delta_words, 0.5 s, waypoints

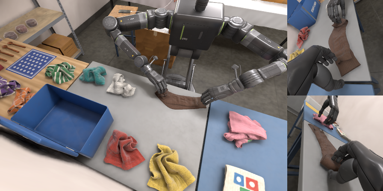R 116 709 510, 31 88 -35, 59 -47 -65, 28, tips 15 25 124, 21 67 126, 4 69 125, -13 68 121, -27 70 110. L 378 662 405, 0 100 0, 100 0 1, 55, tips 14 -12 125, 21 -82 125, 4 -82 126, -13 -82 122, -28 -85 109. Base. Camera 1514, 0 84 54, 100 0 0

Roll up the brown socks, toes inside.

R right 3 down 1 near 3 tipnear 6 tipright 6 close 20t501514497i500490498m500494499r500492500l500492500 L right 0t500500500i500500500m500500500r500499500l500500500 B500500500
